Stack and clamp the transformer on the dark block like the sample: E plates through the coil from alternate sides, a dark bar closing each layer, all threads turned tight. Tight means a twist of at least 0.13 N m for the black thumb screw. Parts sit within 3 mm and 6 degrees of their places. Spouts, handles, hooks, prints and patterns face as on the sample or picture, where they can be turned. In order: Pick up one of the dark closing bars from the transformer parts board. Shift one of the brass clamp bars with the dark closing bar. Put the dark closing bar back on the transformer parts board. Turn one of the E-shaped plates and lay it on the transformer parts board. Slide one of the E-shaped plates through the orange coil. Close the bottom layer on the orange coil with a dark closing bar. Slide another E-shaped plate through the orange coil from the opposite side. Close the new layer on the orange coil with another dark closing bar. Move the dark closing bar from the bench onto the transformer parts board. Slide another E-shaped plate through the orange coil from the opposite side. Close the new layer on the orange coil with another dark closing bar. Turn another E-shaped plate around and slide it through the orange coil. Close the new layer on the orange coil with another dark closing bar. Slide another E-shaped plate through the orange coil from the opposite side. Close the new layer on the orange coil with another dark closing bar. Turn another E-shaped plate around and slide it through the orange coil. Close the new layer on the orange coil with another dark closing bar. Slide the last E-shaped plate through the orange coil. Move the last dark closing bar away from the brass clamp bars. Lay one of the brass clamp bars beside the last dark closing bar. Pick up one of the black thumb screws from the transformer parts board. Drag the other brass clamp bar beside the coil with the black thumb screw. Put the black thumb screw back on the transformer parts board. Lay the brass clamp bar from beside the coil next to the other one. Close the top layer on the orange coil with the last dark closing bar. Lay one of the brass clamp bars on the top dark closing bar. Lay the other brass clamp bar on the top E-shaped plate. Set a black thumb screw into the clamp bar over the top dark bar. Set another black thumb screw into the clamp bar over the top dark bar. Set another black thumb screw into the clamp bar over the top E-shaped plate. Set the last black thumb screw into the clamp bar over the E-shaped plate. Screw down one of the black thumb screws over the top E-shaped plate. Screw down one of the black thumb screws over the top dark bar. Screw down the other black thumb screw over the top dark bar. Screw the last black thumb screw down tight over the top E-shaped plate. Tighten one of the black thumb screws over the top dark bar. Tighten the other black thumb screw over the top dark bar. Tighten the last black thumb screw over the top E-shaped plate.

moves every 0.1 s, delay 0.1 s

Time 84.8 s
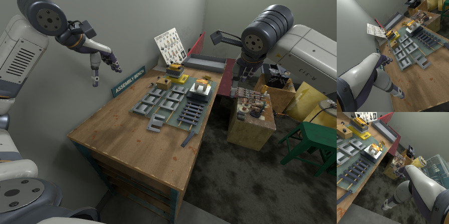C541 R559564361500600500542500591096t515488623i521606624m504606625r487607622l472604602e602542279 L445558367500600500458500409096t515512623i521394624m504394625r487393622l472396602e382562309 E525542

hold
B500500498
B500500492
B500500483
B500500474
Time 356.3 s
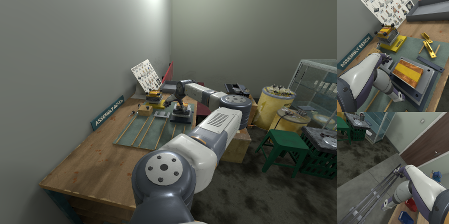C531 R642568246500600500599500512096t515488623i521606624m504606625r487607622l472604602e595547166 L512613451516598512567498425096t515518620i521388621m504388622r488387618l472390598e552557351 E583531

L473510509497535498500e452482529
L474508509496534498500e448494527
L476507509496532499500e447501523
L480507508497528500500
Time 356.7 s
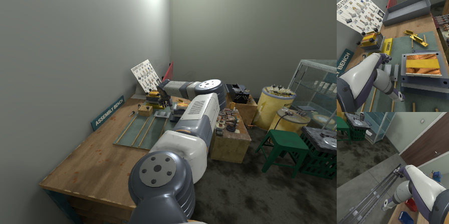C531 R642569246500600500599500512096t515488623i521606624m504606625r487607622l472604602e595547166 L501617454522598497523492403096t515518620i521388621m504388622r488387618l472390598e533550362 E583531

L484508506497524500500
L489509504498519500500
L492510503498516500500
L496509502499509500500
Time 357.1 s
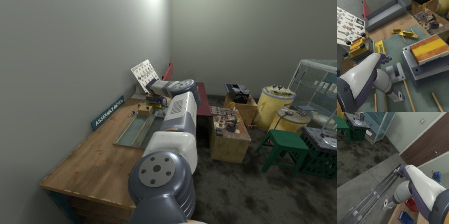C531 R642569246500600500599500512096t515488623i521606624m504606625r487607622l472604602e595547166 L494621456519597485488487402096t515518620i521388621m504388622r488387618l472390598e514553368 E583531

L498508501500504500500
L500506500
L500504499
hold
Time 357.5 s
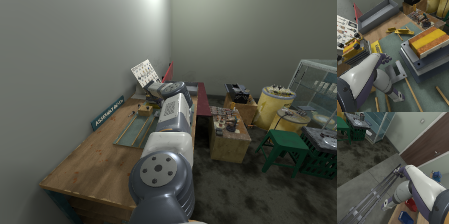C531 R642569246500600500599500512096t515488623i521606624m504606625r487607622l472604602e595547166 L493624456517597483479486403096t515518620i521388621m504388622r488387618l472390598e508556369 E583531

hold
hold
L499505501
L499509501499500500500
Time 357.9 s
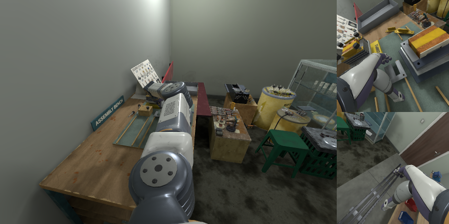C531 R642569246500600500599500512096t515488623i521606624m504606625r487607622l472604602e595547166 L493625456517597483479486403096t515518620i521388621m504388622r488387618l472390598e508556369 E583531

L499510500
L500508498
L499505494
L498502490
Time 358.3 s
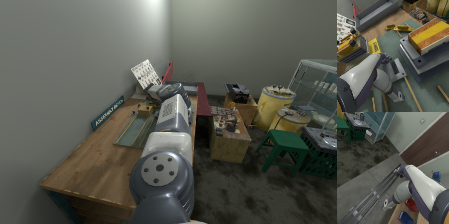C531 R642569246500600500599500512096t515488623i521606624m504606625r487607622l472604602e595547166 L492629456517597482479486403096t515518620i521388621m504388622r488387618l472390598e506557370 E583531

L497500484
L495500477
L495499471
L494499469500500500500e521486495
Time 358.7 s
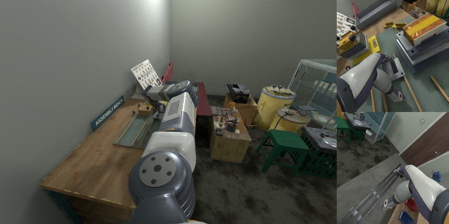C531 R642569246500600500599500512096t515488623i521606624m504606625r487607622l472604602e595547166 L491629448517597482479486403096t515518620i521388621m504387622r488387618l472390598e513554369 E583531

L494500469
L493500471
L495500477
L497500483
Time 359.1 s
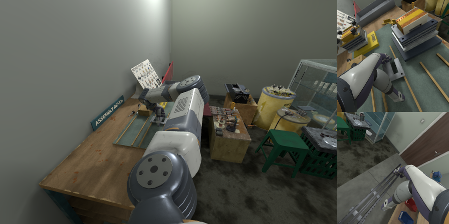C531 R642568246500600500599500512096t515488623i521606624m504606625r487607622l472604602e595547167 L488628436517597483479486403096t515518620i521388621m504387622r488387618l472390598e521549366 E583531

L498500491
hold
hold
hold
L500495501500497500500
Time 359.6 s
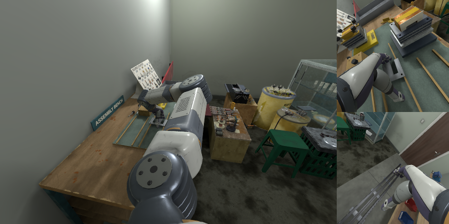C531 R642568246500600500599500512096t515488623i521606624m504606625r487607622l472604602e595547167 L487628432517597482479486403096t515518620i521388621m504388622r488387618l472390598e524548366 E583531

L500490502501492500500
L500490502502486500500
L499494502503480501500
L499496503504474501500
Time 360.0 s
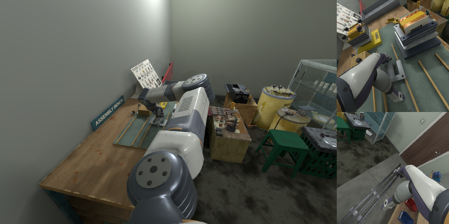C531 R642568246500600500599500512096t515488623i521606624m504606625r487607622l472604602e595547166 L487625433519597486490487401096t515518620i521388621m504388622r488387618l472390598e527546364 E583531

L498498504505470502500
L498499505504469502500
L498500505504469502500e521498489
L498500505504469503500e520499489
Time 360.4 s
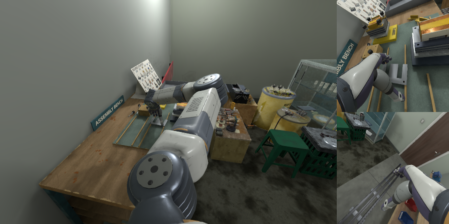C531 R642569246500600500599500512096t515488623i521606624m504606625r487607622l472604602e595547167 L487624435520598500531493405096t515518620i521388621m504388622r488387618l472390598e536545360 E583531

L498500505503469504500
L499500506502471504500
L499500506502473504500
L498500505502476503500
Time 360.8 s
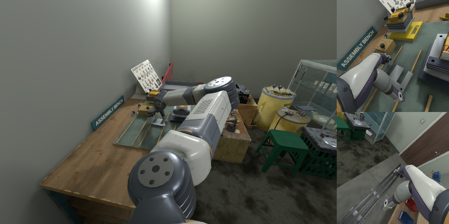C531 R642569246500600500599500512096t515488623i521606624m504606625r487607622l472604602e595547167 L485625438513598512568500427096t515518620i521388621m504388622r488387618l472390598e544547356 E583531

L498500504502479503500
L499500503501483503500
L500502503501486502500
L499504502
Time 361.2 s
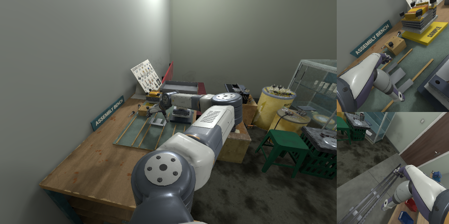C531 R642569246500600500599500512096t515488623i521606624m504606625r487607622l472604602e595547166 L485625440504599517587505451096t515518620i521388621m504388622r488387618l472390598e549559353 E583531

L499506501500497500500
L499506501
hold
L500501500
